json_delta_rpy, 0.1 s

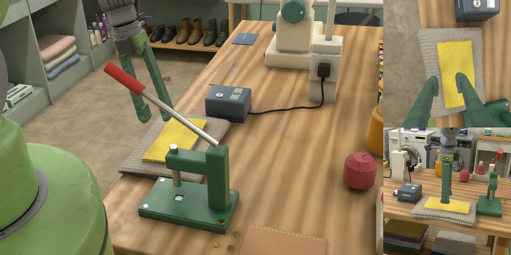R 657 33 909, 1 -21 -98, 3 -98 21, 44. Camera -228 -424 1472, 79 32 -53, 34 -94 -6

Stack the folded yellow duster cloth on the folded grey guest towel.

{"arm": {"position": {"x": -0.1, "y": -10.2, "z": 17.2}, "rotation": {"roll": 0.0, "pitch": -0.2, "yaw": 0.0}, "grip": 0.56}}
